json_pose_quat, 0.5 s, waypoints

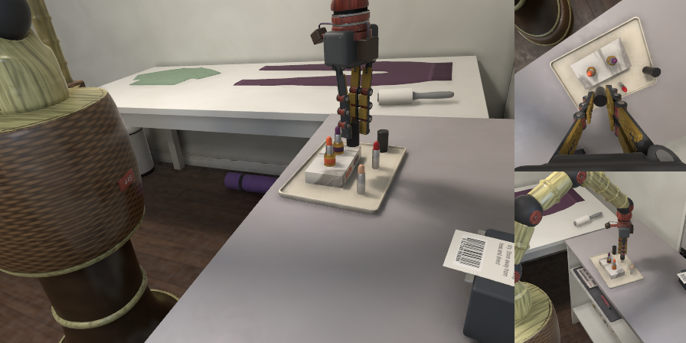R 705 36 123, 2 0 -100, 68 73 1, 23. Camera 671 -639 384, -22 86 -46, 98 18 -12
{"arm": {"position": [0.705, 0.036, 0.123], "rotation": [0.008, 0.366, 0.931, 0.001], "gripper": 0.023}}

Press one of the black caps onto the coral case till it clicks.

{"arm": {"position": [0.659, 0.049, 0.150], "rotation": [0.002, 0.359, 0.933, 0.001], "gripper": 0.000}}
